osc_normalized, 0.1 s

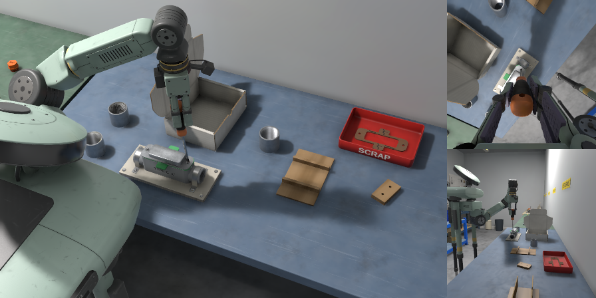R 570 -49 241, 1 0 -100, -83 -55 0, 31. Base. Camera -342 -640 1249, 61 32 -72, 43 -90 -5

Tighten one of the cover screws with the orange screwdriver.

[-0.001, 0.002, 0.000, -0.004, -0.001, -0.334, 1.00, 0.000, 0.000, 0.000]
